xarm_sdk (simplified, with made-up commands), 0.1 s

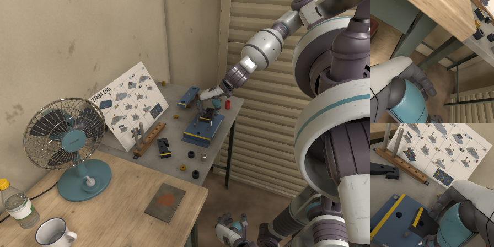R 433 -379 962, 0 0 -100, 99 -12 0, 32, tips 21 33 153, 30 87 155, 6 84 155. L 220 25 777, -20 -90 -39, -87 -2 49, 40, tips 21 -27 153, 30 -88 155, 6 -88 154. Base. Camera 211 596 1695, 26 -74 -62, -95 -31 -4
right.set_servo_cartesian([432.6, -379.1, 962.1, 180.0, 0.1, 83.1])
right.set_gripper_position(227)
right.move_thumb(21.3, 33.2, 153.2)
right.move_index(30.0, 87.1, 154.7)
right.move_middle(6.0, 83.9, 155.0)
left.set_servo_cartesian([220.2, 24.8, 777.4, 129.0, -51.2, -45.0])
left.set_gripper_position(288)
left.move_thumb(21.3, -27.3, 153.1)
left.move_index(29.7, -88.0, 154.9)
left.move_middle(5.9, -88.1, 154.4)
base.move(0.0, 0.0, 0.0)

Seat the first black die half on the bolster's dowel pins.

right.set_servo_cartesian([424.7, -371.5, 963.1, 180.3, -0.1, 82.8])
right.set_gripper_position(121)
right.move_thumb(25.3, 64.2, 142.2)
right.move_index(29.4, 66.4, 148.8)
right.move_middle(6.4, 73.0, 150.7)
left.set_servo_cartesian([220.6, 25.0, 777.8, 129.0, -51.3, -45.0])
left.move_thumb(20.7, -27.1, 153.1)
base.move(-0.2, -0.1, 0.0)
